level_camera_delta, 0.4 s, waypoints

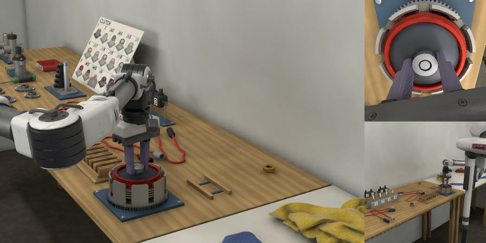R -103 556 1263, 1 100 0, -73 1 -68, 33. Base. Camera 648, 0 33 94, 100 -1 0

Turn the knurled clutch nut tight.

R499499501501615501493 B500500500
